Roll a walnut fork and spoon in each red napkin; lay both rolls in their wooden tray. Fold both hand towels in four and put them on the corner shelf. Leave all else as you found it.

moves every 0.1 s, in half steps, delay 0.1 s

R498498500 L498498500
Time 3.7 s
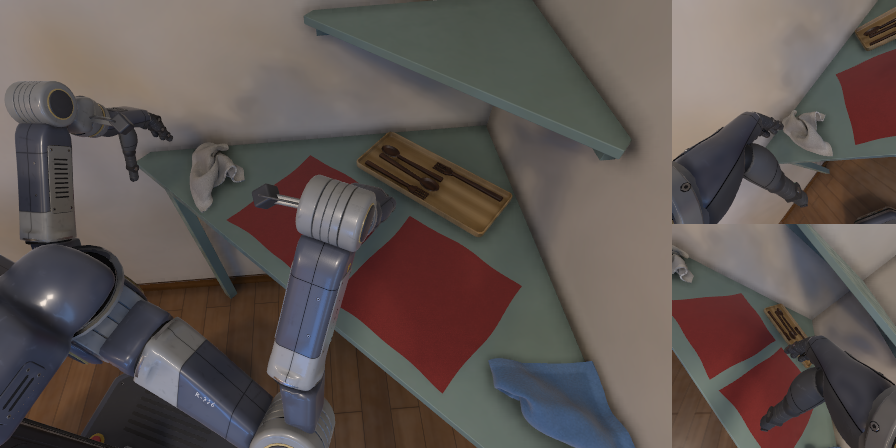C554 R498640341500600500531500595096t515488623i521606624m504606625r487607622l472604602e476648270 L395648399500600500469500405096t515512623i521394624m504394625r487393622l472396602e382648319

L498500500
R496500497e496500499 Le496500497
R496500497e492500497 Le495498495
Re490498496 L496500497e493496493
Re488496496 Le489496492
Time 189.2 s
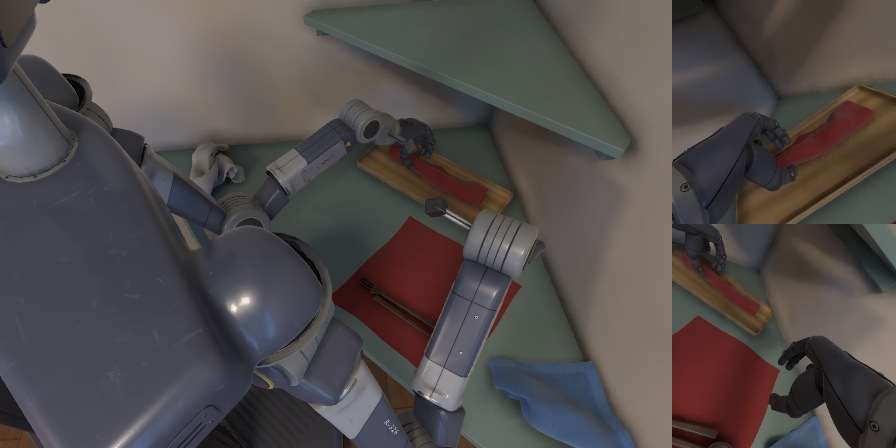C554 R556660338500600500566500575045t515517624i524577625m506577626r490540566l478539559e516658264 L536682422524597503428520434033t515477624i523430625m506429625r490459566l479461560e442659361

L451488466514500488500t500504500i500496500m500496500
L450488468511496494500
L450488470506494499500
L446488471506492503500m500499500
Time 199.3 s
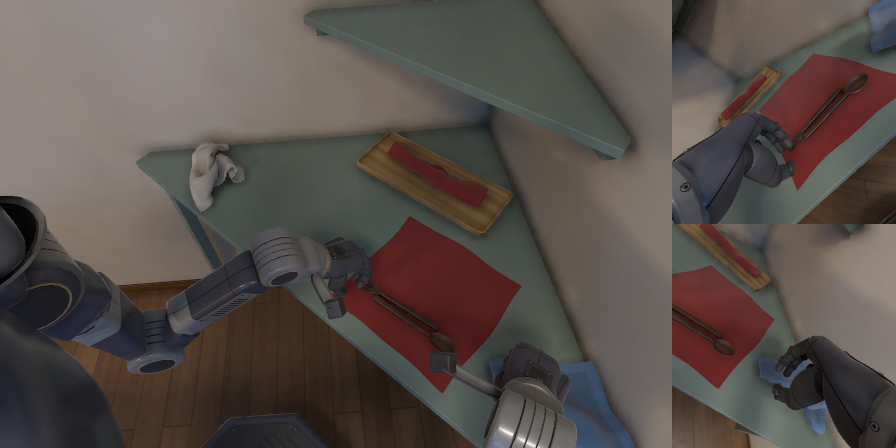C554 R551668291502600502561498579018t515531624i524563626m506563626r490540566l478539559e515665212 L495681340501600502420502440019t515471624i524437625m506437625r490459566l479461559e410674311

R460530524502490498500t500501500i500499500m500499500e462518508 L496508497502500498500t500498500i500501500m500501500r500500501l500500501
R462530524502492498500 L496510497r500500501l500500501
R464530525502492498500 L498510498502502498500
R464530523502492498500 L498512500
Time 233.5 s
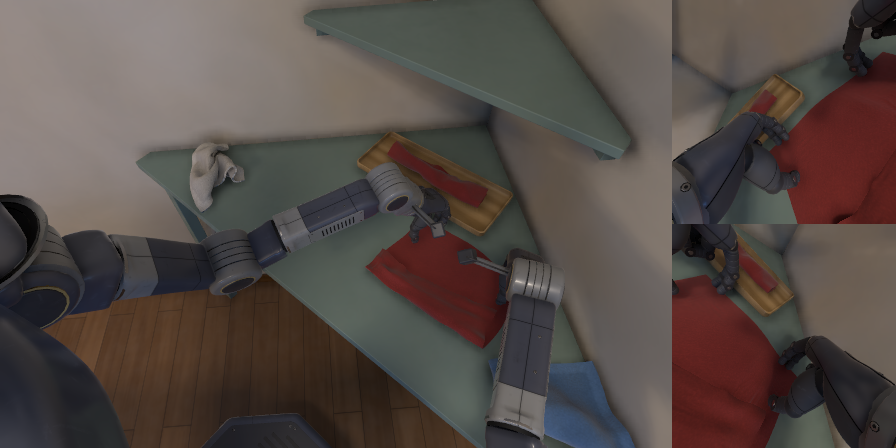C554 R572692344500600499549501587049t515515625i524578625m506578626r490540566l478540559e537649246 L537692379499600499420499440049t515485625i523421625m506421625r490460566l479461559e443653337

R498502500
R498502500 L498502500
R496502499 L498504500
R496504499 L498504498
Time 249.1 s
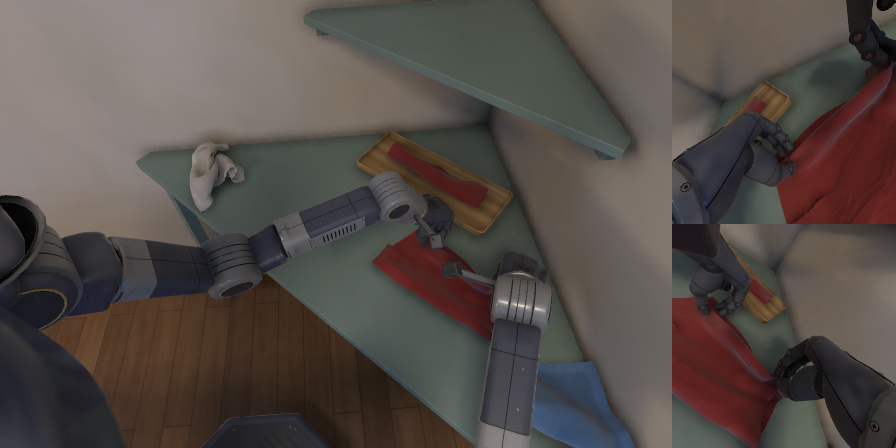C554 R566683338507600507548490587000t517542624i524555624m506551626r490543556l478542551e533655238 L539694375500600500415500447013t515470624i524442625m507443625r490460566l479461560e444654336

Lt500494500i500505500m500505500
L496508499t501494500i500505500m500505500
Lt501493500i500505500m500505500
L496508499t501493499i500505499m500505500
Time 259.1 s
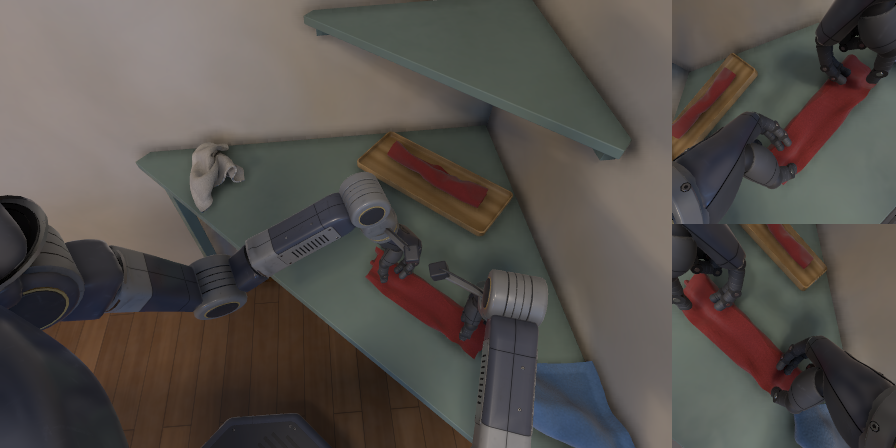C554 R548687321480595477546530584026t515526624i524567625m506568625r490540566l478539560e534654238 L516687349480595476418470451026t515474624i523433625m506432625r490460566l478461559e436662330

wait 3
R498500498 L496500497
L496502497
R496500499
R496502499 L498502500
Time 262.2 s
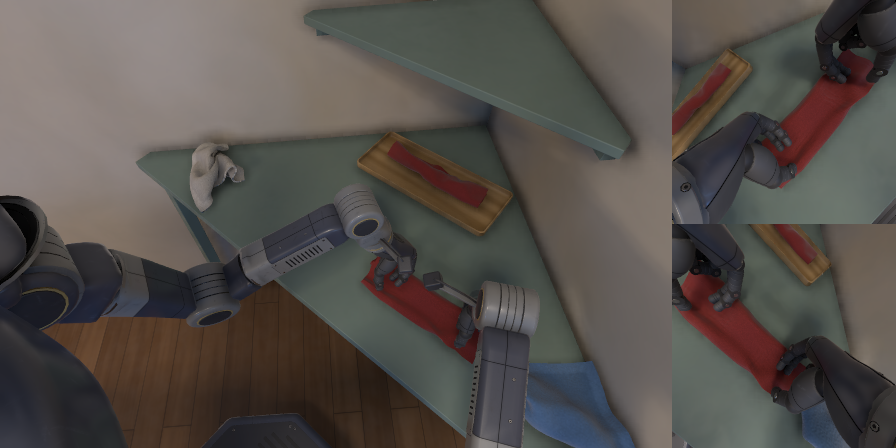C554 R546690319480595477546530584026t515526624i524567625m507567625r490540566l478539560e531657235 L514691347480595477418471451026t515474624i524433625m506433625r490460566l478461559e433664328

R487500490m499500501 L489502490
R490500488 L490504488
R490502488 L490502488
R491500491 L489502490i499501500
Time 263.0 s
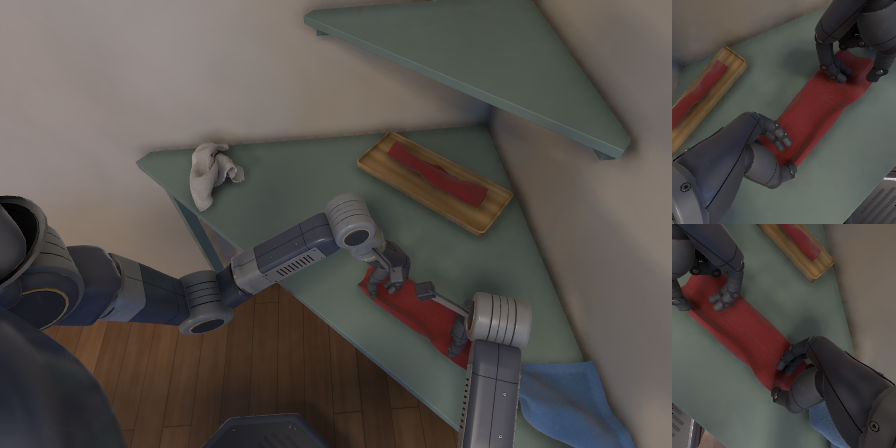C554 R543691315480595477546530584026t515526624i524567625m506567626r490540566l478539560e528660232 L511691343480595477418471450026t515474624i523433625m506432626r490460566l478461559e430666325

hold
hold
R494500497 L497500495
R493500495 L493500493
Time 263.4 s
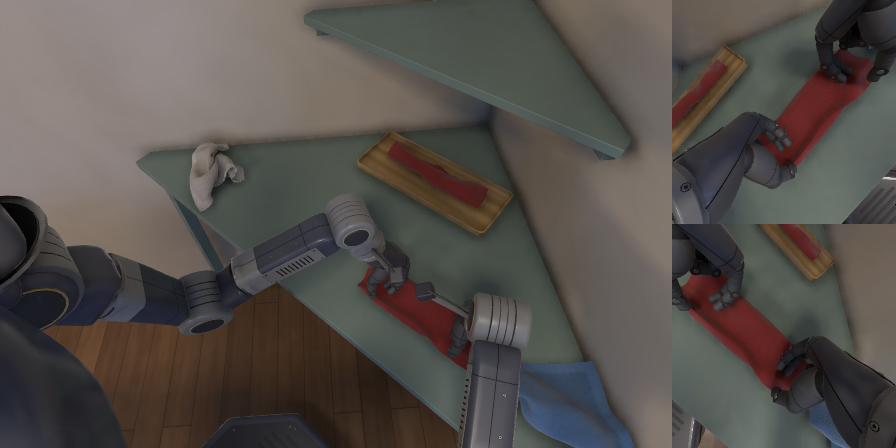C554 R543691315480595477546530584026t515526624i524567625m506567625r490540566l478539560e528660232 L510692343480595477418471451026t515474624i523433625m506432625r490460566l478461559e430666325

R491502491 L489500490
R490502488 L489500490
R487504490 L489500490
R489502490 L489500490
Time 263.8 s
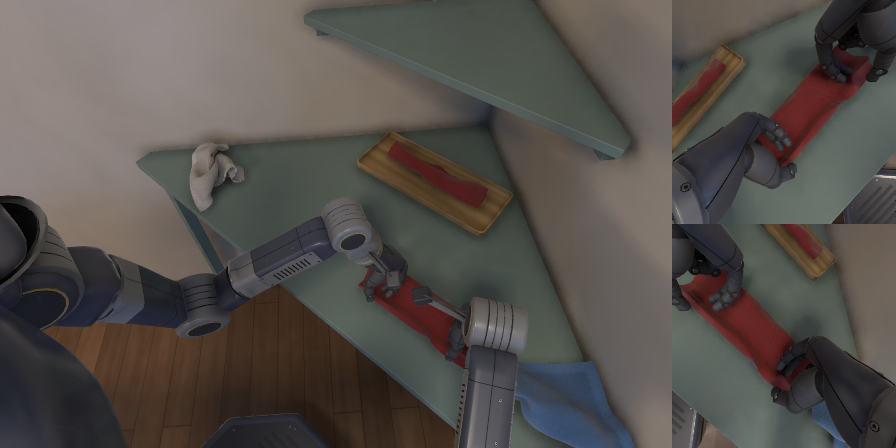C554 R541691313480595477546530584026t515526624i524567625m506567625r490540566l478539560e526661230 L509692341480595477418470451026t515474624i523433625m506432625r490460566l478461559e428667324

R489502490 L489502490
R489502490 L490500488
R490500488 L490498488
R490500488 L489500490
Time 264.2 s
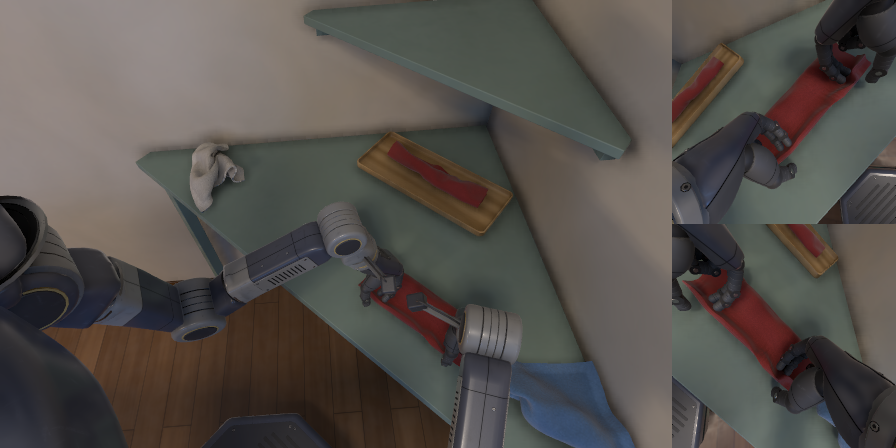C554 R539692311480595477546530584026t515526624i524567625m506567625r490540566l478539560e524663229 L507692339480595477418471451026t515474624i523433625m506432625r490460566l478461559e427668323

R489500490 L489500490
R489498490 L489498490
R491498491 L491498493
R493500493 L493500495
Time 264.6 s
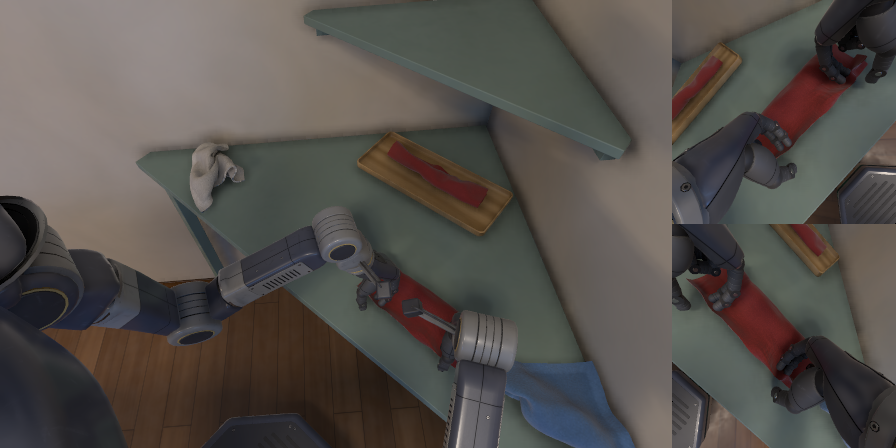C554 R537692309480595477546530584026t515526624i524567625m506567625r490540566l478539560e522664227 L505692337480595477418471451026t515474624i523433625m506432625r490460566l478461559e425669321

hold
L498500498
hold
hold
R494498497m501501501 L496498497
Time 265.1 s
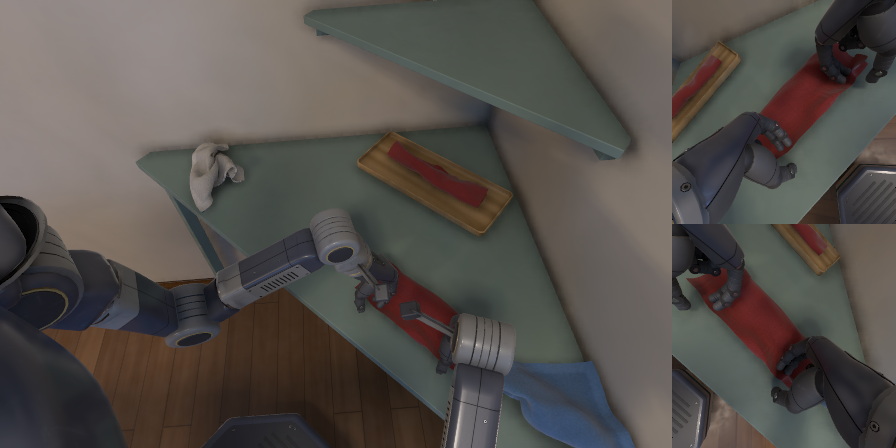C554 R537692308480595477546530584026t515526624i524567625m506567625r490540566l478539560e521664227 L504692336480595477418470451026t515474624i523433625m506432625r490460566l478461559e424670321

R493498493 L493498493
R491500491 L489498490
R489500490 L489500490
R487500490 L489500490
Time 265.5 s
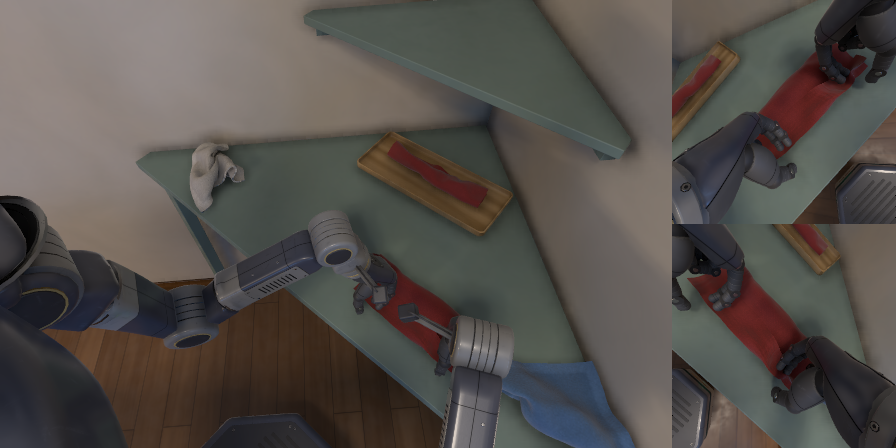C554 R536692307480595477546530584026t515526624i524567625m507568626r490540566l478539560e520665226 L503692335480595477418470451026t515474624i523433625m506432625r490460566l478461559e424670320

R488500488m499499500 L489500490
R490500488 L490500488
R490498488 L490498488
R489498490 L490498488
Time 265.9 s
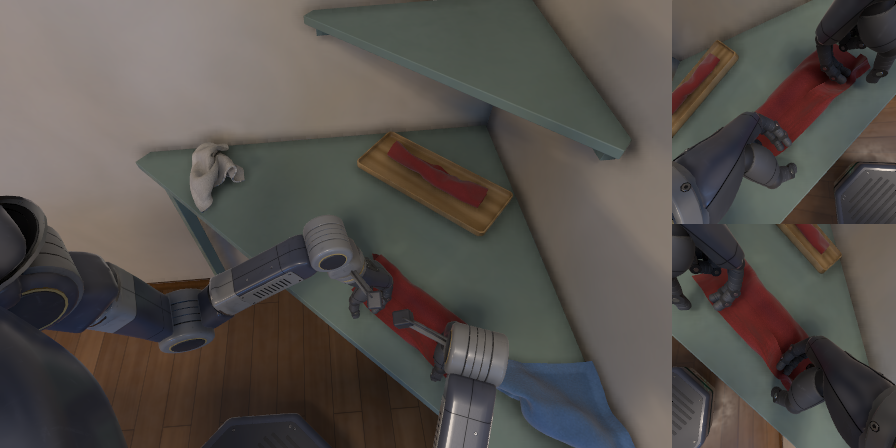C554 R534692305480595477546530584026t515526624i524567625m506567626r490540566l478539560e517666225 L502692333480595477418471451026t515474624i523433625m506432625r490460566l478461559e422671319

R489500490 L487500490
R489498490 L489500490
R489498490e497500491 L491496491
R491494491e501498494 L491492491
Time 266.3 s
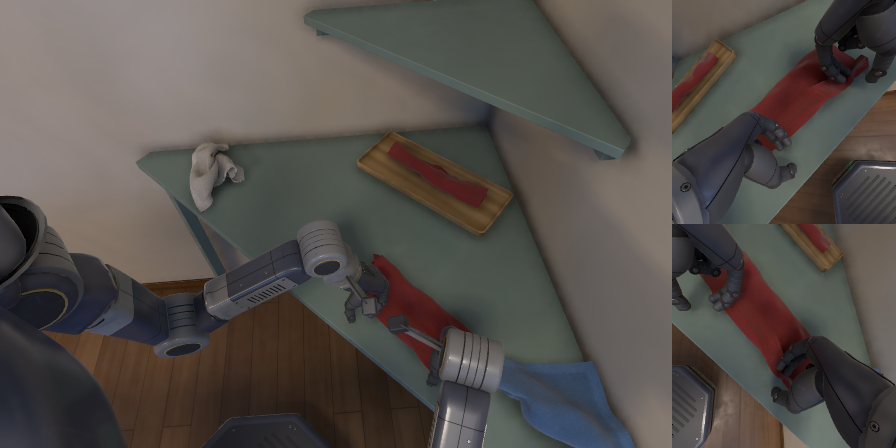C554 R532692303480595477546530584026t515526624i524567625m506567626r490540566l478539560e514668223 L500692330480595477418471451026t515474624i523433625m506432625r490460566l478461559e420672317

R493488491 L491490493
R495484493 L493484495
R495480495 L495480495
R496478497 L496478497
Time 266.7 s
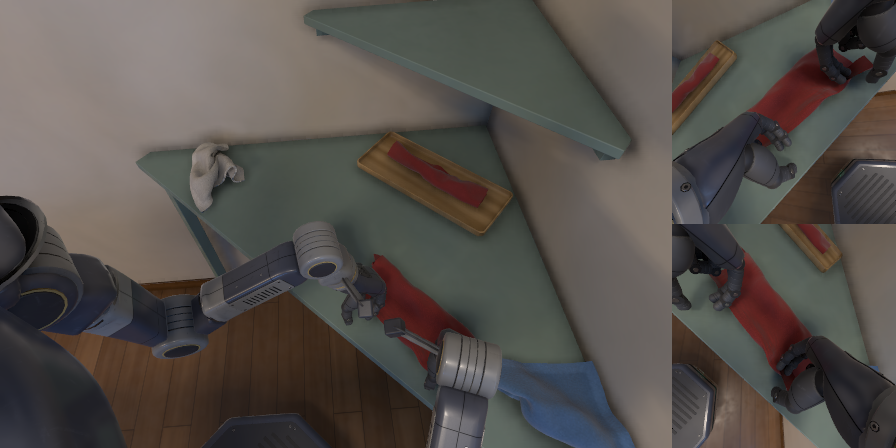C554 R530690301480595477546530584026t515526624i524567625m506567626r490540566l478539560e514667222 L498690329480595477418471451026t515474624i523433625m506432625r490460566l478461559e420672317

R498478500 L498478500
R498480502 L500480502
R500484500 L500484500
R500490500
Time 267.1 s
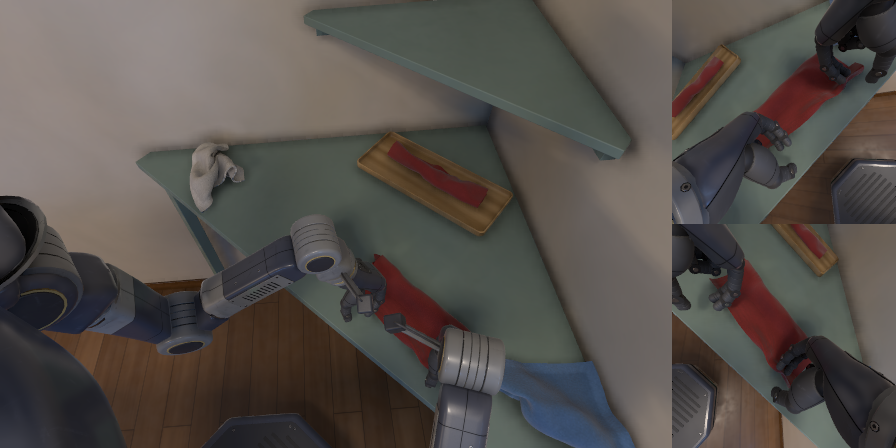C554 R530686301480595477546530584026t515526624i524567625m506567626r490540566l478539560e517666223 L498686329480595477418471451026t515474624i523433625m506432625r490460566l478461559e422671318

L498496500
hold
hold
R503494507503502496500t500495500i500505500m500505499 L486492512509498491500t500504500i500495500m500496500
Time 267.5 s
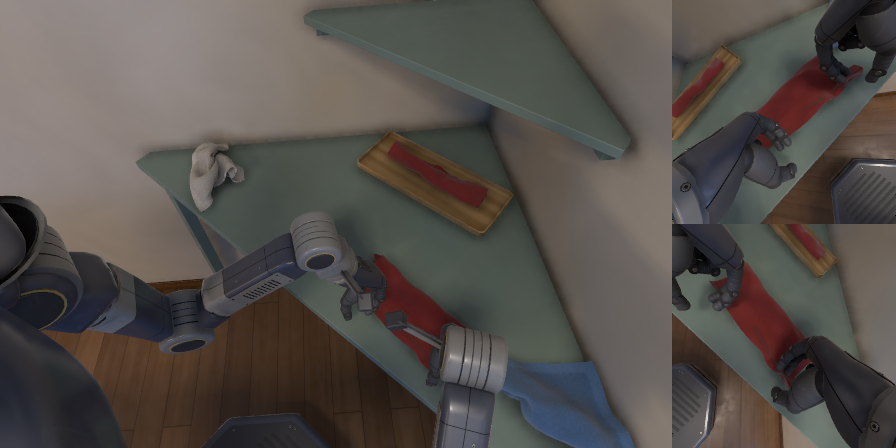C554 R530685301480595477546530584026t515526624i524567625m506567626r490540566l478539560e518666224 L498685329480595477418470451026t515474624i523433625m506432625r490460566l478461559e422671318

R508488515505504493500t500487500i500513500m500513499 L474484522517496484500t500510500i500490500m500491500
R507486519505506493500m500513500 L470480526519494483500t500509500
R507488519505508493500 L470480526519494483500
R507492519506506491500 L470482524521494483500
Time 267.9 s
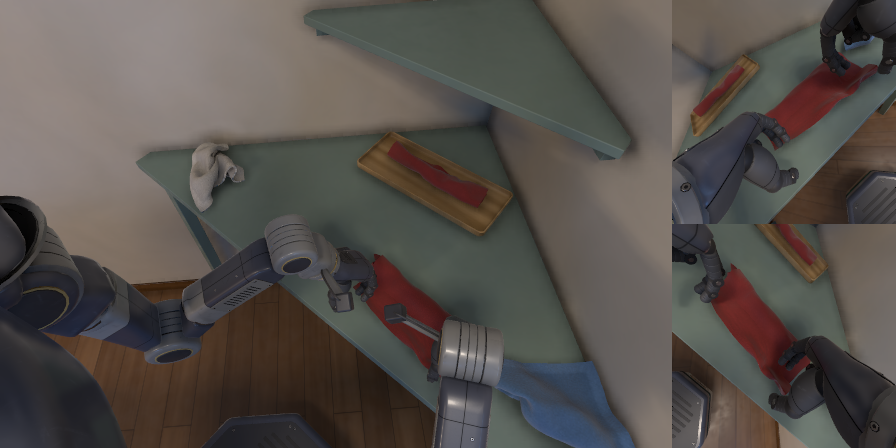C554 R532683304483597481550525583049t515515624i524579625m506579625r490540566l478539560e519665225 L494681334491599487418486445043t515482624i523424625m506424625r490460566l478461559e416673315

R507494521506506491500 L472482522521494483500
R504494523503506492500 L475484520519494483500
R504496525503508492500 L475484520519494483500t500504500i500497500m500496500
R506500525505508493500 L475484518519494481500t500505500i500495500m500495500
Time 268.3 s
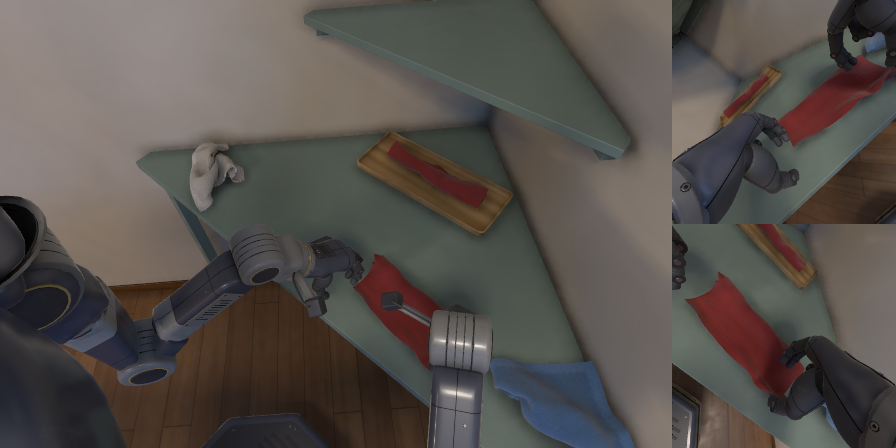C554 R534681309488598484555520581052t515513624i524580625m506581625r490540566l478539560e521664228 L489678339503600500419502441045t515483624i523423625m506423625r490460566l478461559e407675307

R504500527507508493500 L475486516520492479500
R502500529509510493500 L475486516520492479500
R501504531509510493500 L477486517517492480500
R499506532507510493500e508496515 L477486517517492480500
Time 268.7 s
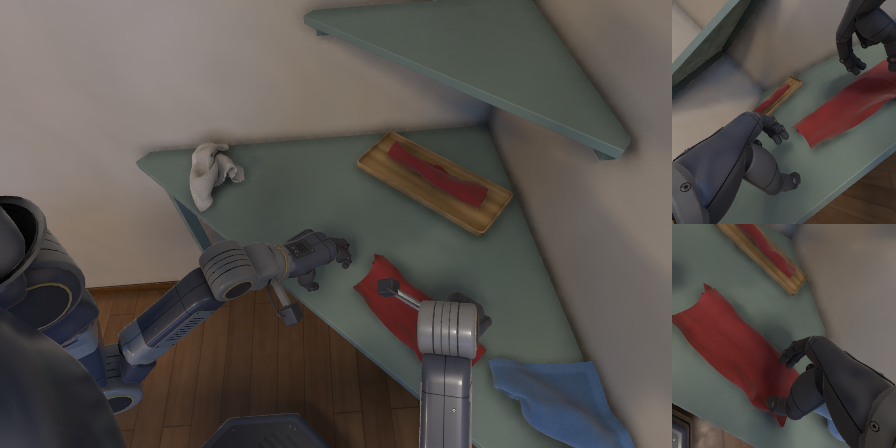C554 R536682316493599490562512578052t515513624i524580625m506581625r490540566l478539560e522664231 L484674344519597517425526439054t515488624i523418625m506419625r490460566l478461559e395674295

R496506536507510493500 L479488515518492478500
R496508538507510493500 L480490513518492478500
R494508540507510495500 L480488513520492479500
R494510540507510495500 L480488513520490479500
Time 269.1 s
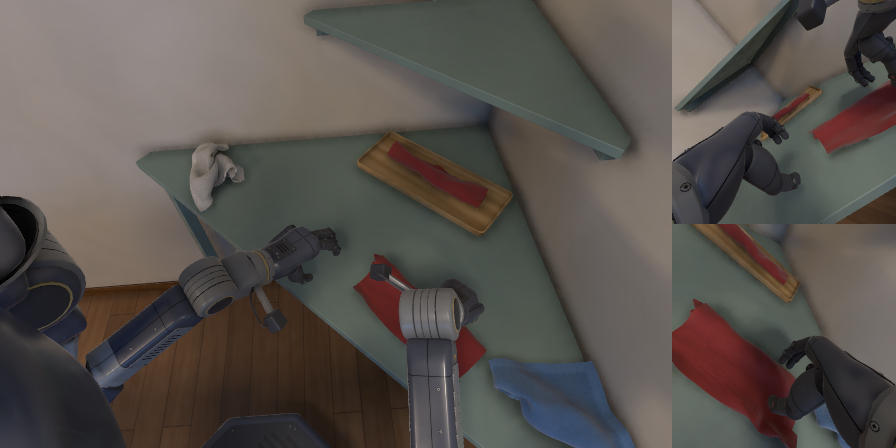C554 R535684325497600496568505573052t515513624i524580625m506581625r490540566l478539560e523663235 L480672348532589531434545439054t515488624i523418625m506419625r490460566l478461559e385670283

R494512538507510493500 L482490509517492480500
R494508523 L489494504510496487500
hold
R500498500502500500500
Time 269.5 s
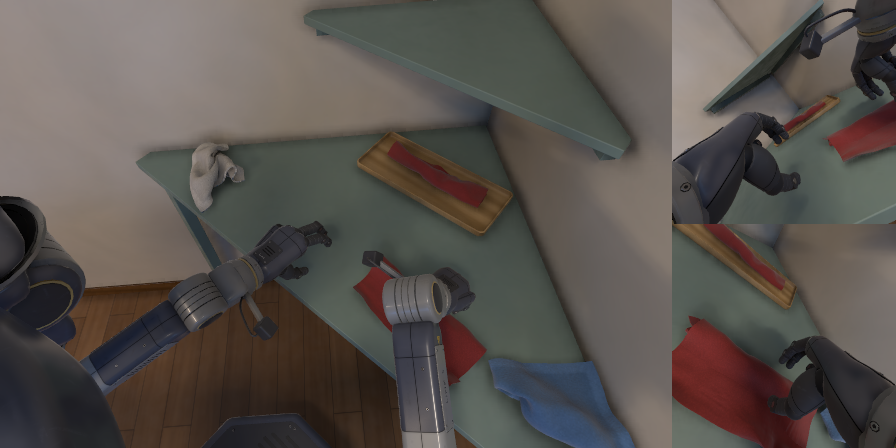C554 R534686331500600499572501569052t515513624i524580625m506581625r490540566l478539560e523663240 L478670350540582541443558441054t515488624i523418625m506419625r490460566l478461559e378665274

hold
hold
R502506498t500501501
R506514499500502500500t500506500i500498500m500497499l501500499
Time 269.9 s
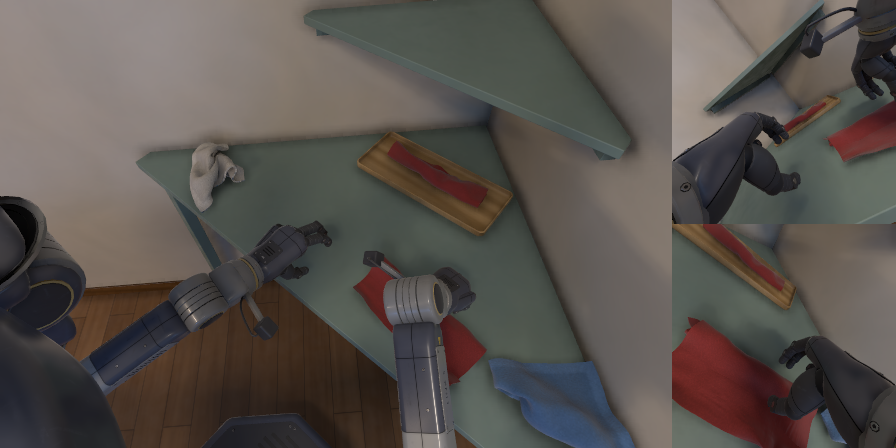C554 R535686332500600500572500569052t515513624i524580625m506581625r490540566l478539560e523663240 L478670350540582541443558441054t515488624i523418625m506419625r490460566l478461559e379665274

R506516501500504500500t500502500m500498500l501500500
R502514500t500504500i500498500m500498500
R500512500500502498500t500498500
R500510500
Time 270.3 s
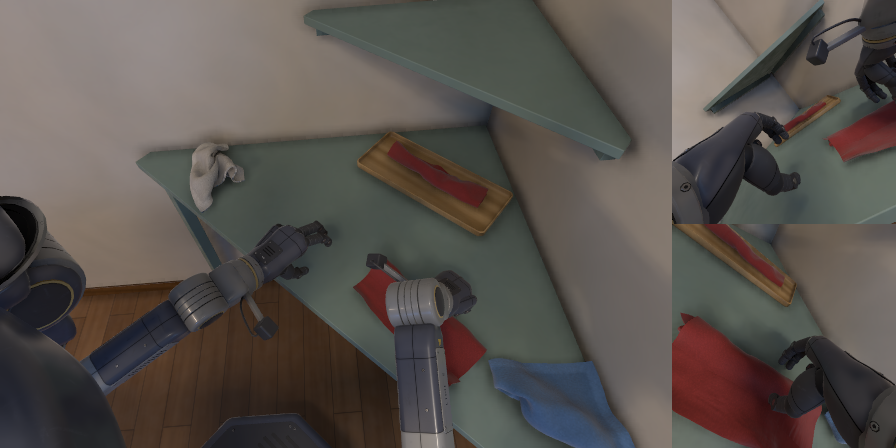C554 R536689332500600500573500568046t515517624i524578625m506578625r490540566l479539560e522664239 L478670350540582541443557441054t515488624i523418625m506419625r490460566l478461559e379665274

R498510500500500500500
R498510498t500499500
R498510498
R498510498
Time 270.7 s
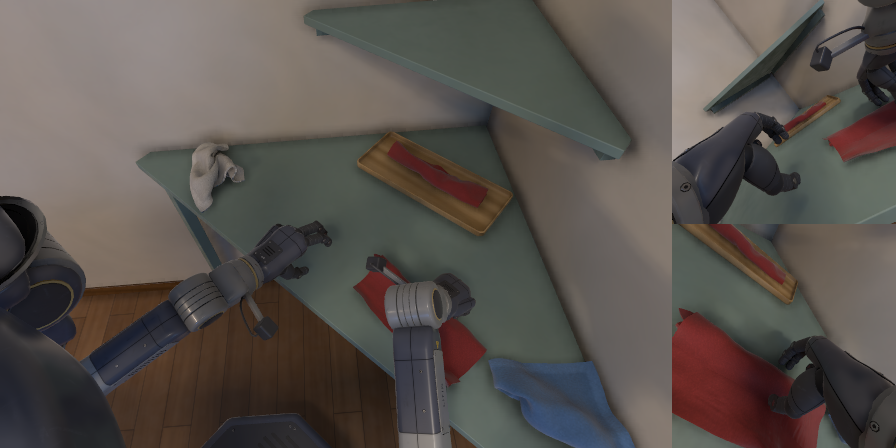C554 R536692332500600500573500568048t515515624i524578625m506578625r490540566l479539560e520664239 L478670350540582541443557441054t515488624i523418625m506419625r490460566l478461559e379665274

R500508500
R500506500
hold
hold
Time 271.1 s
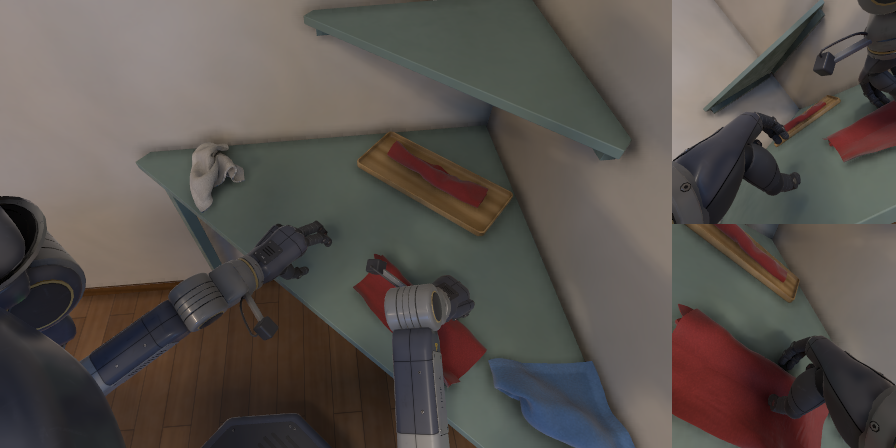C554 R536694332500600500573500568048t515515624i524578625m506578625r490540566l479539560e520665238 L478670350540582541443557441054t515488624i523418625m506419625r490460566l478461559e379665274

hold
R498500498
Rt500504500i500496500m500496500
Rt500505500i500495500m500495500
Rm500495500
Rt500504500i500496500m500495500
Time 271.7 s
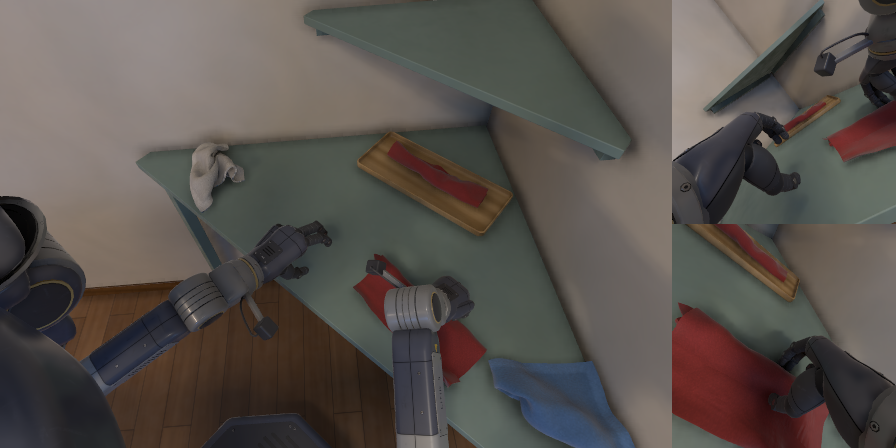C554 R536694332500600500573500568045t515517624i524576625m506576625r490540566l479539560e519665238 L478670350540582541443557441054t515488624i523418625m506419625r490460566l478461559e379665274

Rt500504500i500496500m500495500
Ri500496500m500495500
Rt500504500i500496500m500495500
Rt500504500i500496500m500495500
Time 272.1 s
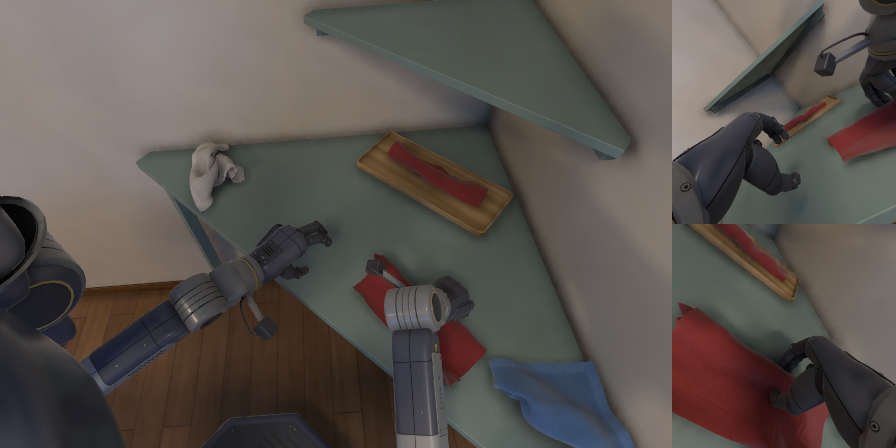C554 R536694332500600500573500568033t515522624i524570625m506570625r490540566l479539560e519665238 L478670350540582541443557441054t515488624i523418625m506419625r490460566l478461559e379665274

Rt500504500i500496500m500495500
Rt500504500i500496500m500495500
Rt500505500i500496500m500494500
Rt500506500i500496500m500494499
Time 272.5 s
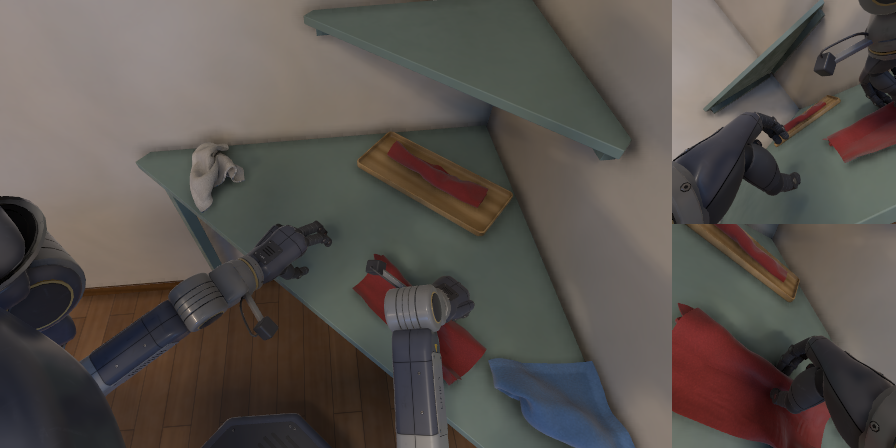C554 R536694332500600500573500568026t515524625i524566625m506565626r490540566l479539560e519665238 L478670350540582541443558441054t515488624i523418625m506419625r490460566l478461559e379665274

Rt500507500i500495500m500493499
Rt500502499i500495500m500495499
Ri500494500m500498499
Ri500493500
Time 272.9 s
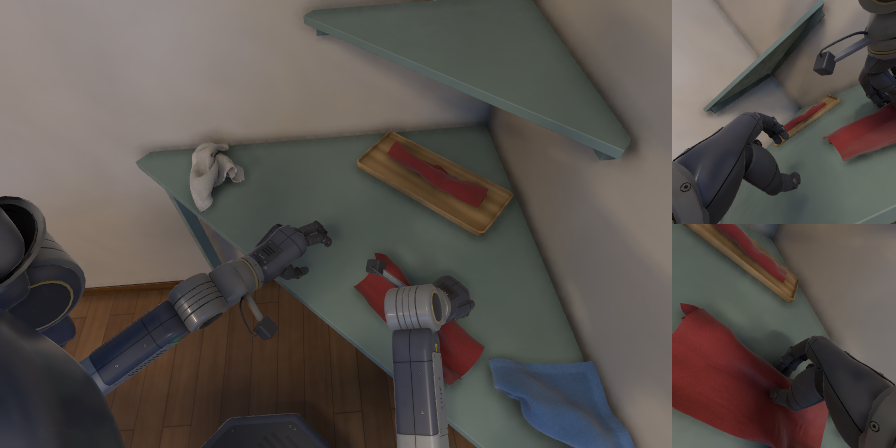C554 R536693332500600500573500568024t515524626i524563626m506563627r490540566l479539560e520665238 L478670350540582541443558441054t515488624i523418625m506419625r490460566l478461559e379665274

Ri500492499
Ri499495499
Rt500509499i498494498m500496499
Rt501514497i498493497m500494498r500500497l500500498
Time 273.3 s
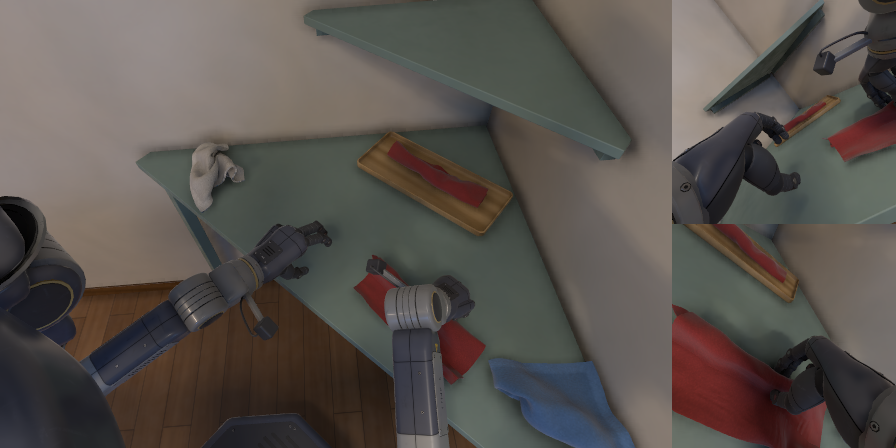C554 R536693332500600500574500568023t515522625i525560627m506562626r490540566l479539560e520665238 L478670350540582541443558441054t515488624i523418625m506419625r490460566l478461559e379665274

Rt501517496i498491496m500493497l501500497
Rt502517496m500494497
Ri498491497r500500497l501501497
R500504500
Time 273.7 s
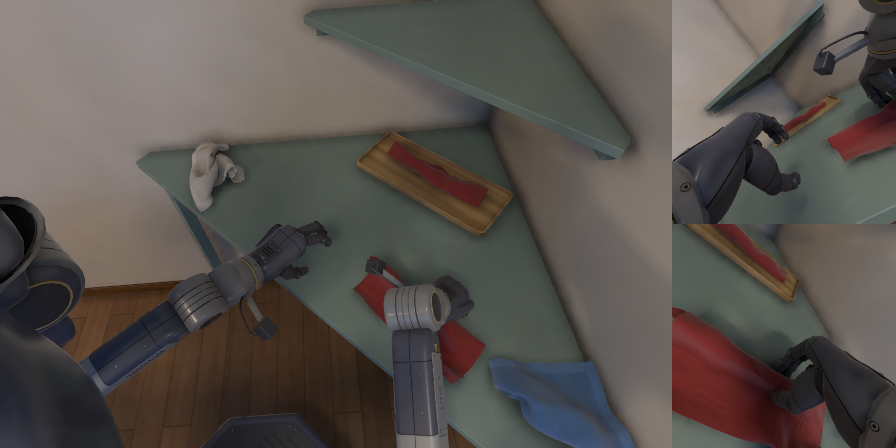C554 R536693332500600500573500568021t514523625i524559626m506559625r490540563l479539557e520665238 L478670350540582541443558441054t515488624i523418625m506419625r490460566l478461559e379665274

Rr500500497l500500498
Rr500501497l500500498
Rt502509498i499495498m500497499l500500498
Rt502509498i499494498r500501498l500501498
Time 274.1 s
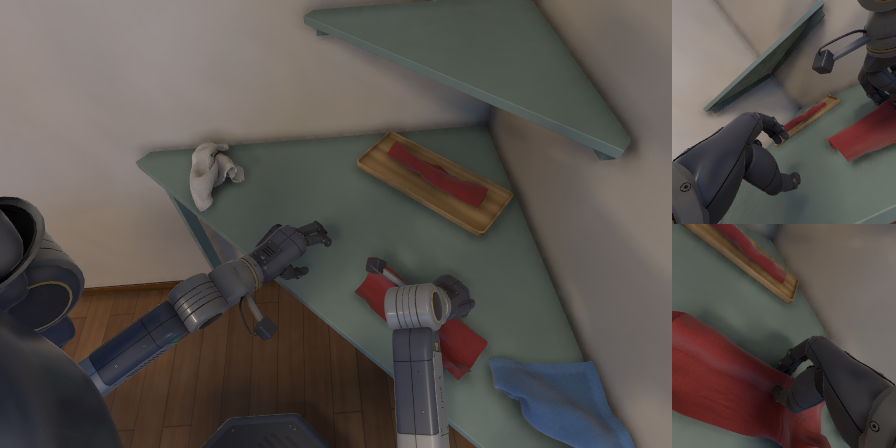C554 R536693332500600500574500568013t514529623i523557625m506558624r490540560l479539554e520665238 L478670350540582541443558441054t515488624i523418625m506419625r490460566l478461559e379665274

Rt502510498i499493498m499496499r500501498
Rl500501499
Rm499495498r500501498l500501499
Rt501510498i499491497r500501499l500501499
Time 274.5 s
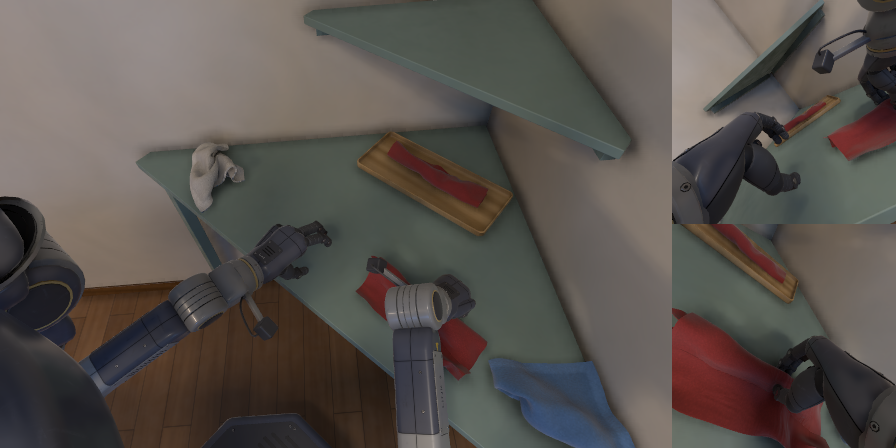C554 R536693332500600500574500568013t515530623i524558626m506559625r490541557l478540552e520665238 L478670350540582541443558441054t515488624i523418625m506419625r490460566l478461559e379665274

R496506497m500494498l500501499
R496504497r499501499
R496502497
R496500497t502510498m500494498
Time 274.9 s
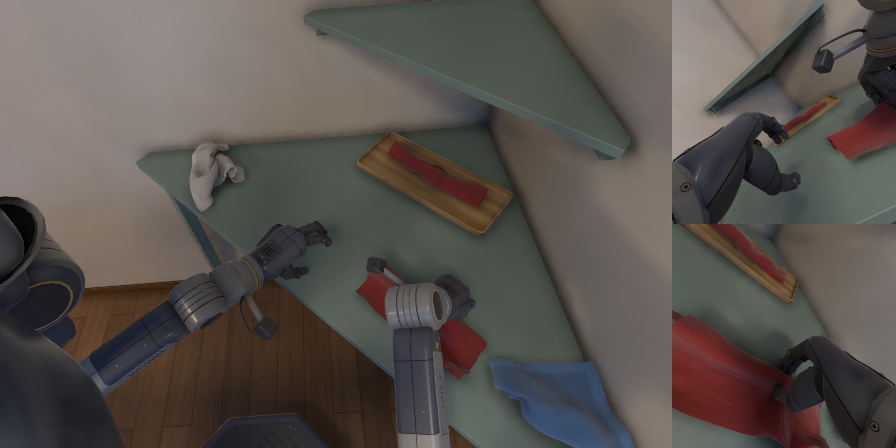C554 R536693332500600500574500568011t514532623i524557625m506558625r490542556l478542551e520665238 L478670350540582541443557441054t515488624i523418625m506419625r490460566l478461559e379665274

R496496497i498492498
R498494500t502511497
R498492500t502512497i498493498m499494498e510492502
R498494500t501506498i499496499m500497499
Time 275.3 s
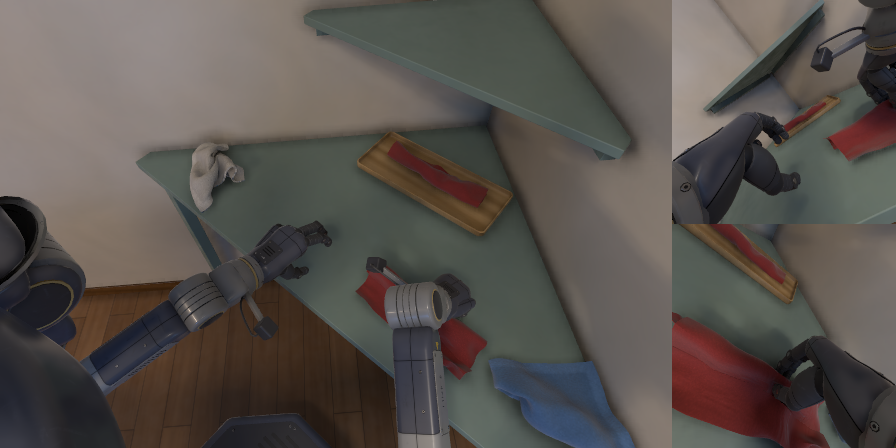C554 R536691332500600500574500568007t515532624i523553625m506556624r489542556l478542551e520665239 L478670350540582541443558441054t515488624i523418625m506419625r490460566l478461559e379665274

R498494500t500503500r500500502l501499501
R498494498l501499502
R498494498t500501500i500498500m500500501
R500494500t500502500i500498500m500499501
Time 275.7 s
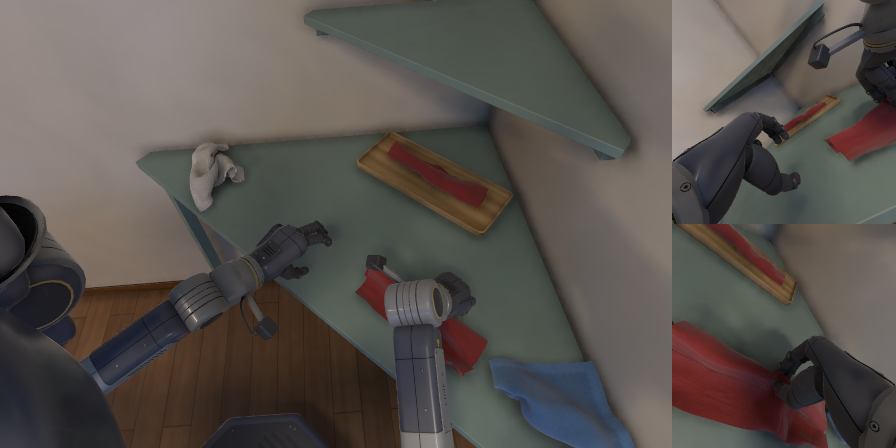C554 R536690332500600500574500568002t515535623i523551625m506553623r490542557l478541552e522664239 L478670350540582541443557441054t515488624i523418625m506419625r490460566l478461559e379665274

R500496500t501503499i500497499
hold
Rm500498499
Rt500504499
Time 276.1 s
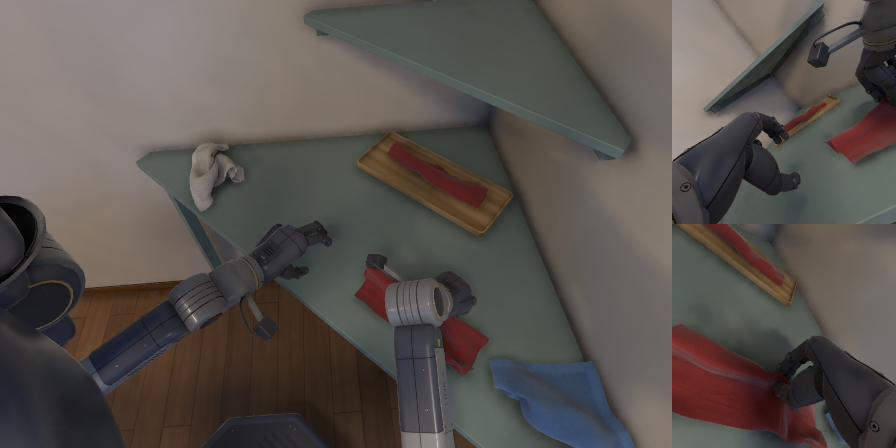C554 R536690332500600500574500568002t515535624i523551625m506553625r490542558l478541553e522663239 L478670350540582541443558441054t515488624i523418625m506419625r490460566l478461559e379664274

hold
hold
R498504500r500500501
R498508500
